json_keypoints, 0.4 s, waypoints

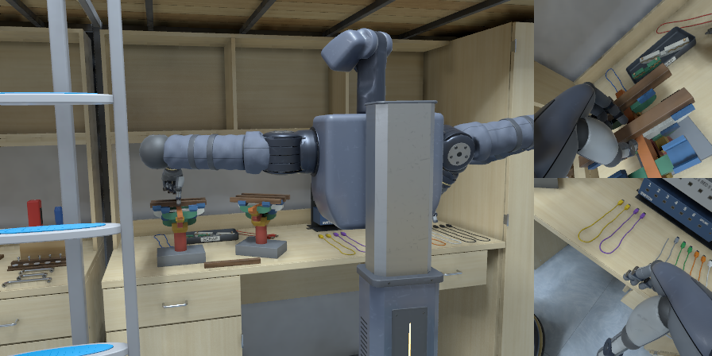R 383 -326 157, -18 20 -96, 96 26 -12, 96, tips 15 -12 123, 21 106 124, 4 106 125, -13 107 122, -28 104 102. L 593 511 224, -1 0 -100, -100 -5 1, 15, tips 15 -26 125, 15 -66 126, 7 -44 69, -10 -41 62, -22 -40 56. Base. Camera -998 427 478, 98 -15 -11, -15 -99 -2
{"right": {"points": [404.8, -350.2, 272.4, 327.8, -340.8, 164.0, 438.8, -310.4, 149.8], "thumb": [14.9, -12.1, 123.1], "index": [21.1, 105.7, 124.2], "middle": [3.9, 106.3, 125.3], "ring": [-12.5, 106.7, 121.6], "little": [-28.2, 104.4, 102.2]}, "left": {"points": [593.8, 510.6, 343.9, 575.3, 510.0, 224.1, 609.9, 511.7, 223.8], "thumb": [15.2, -25.6, 124.7], "index": [14.9, -66.1, 126.2], "middle": [6.6, -44.4, 68.6], "ring": [-10.2, -41.4, 61.7], "little": [-21.5, -40.3, 56.2]}, "base": [0.0, 0.0, 0.000]}

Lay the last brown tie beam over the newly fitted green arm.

{"right": {"points": [405.0, -350.3, 272.3, 327.9, -340.9, 164.0, 438.9, -310.5, 149.7], "thumb": [14.9, -12.0, 123.1]}, "left": {"points": [593.6, 510.4, 350.8, 574.2, 509.8, 231.0, 610.5, 511.5, 230.6], "thumb": [15.3, -25.1, 124.6], "index": [15.2, -69.2, 125.7], "middle": [6.6, -44.4, 71.9], "ring": [-10.2, -41.3, 65.0], "little": [-21.5, -39.3, 59.2]}}
